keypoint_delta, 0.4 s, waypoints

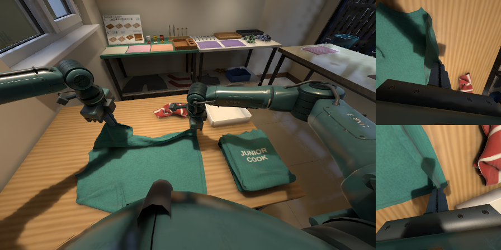R 24 447 409, -3 98 20, -10 -20 98, 2. L -292 365 369, -2 98 17, 7 -17 98, 3. Base. Head -10 46. Camera 1310, 0 72 69, 100 0 0

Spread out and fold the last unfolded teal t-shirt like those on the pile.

R492508552508501465508509457 L493524571494495513499496522 B500500500
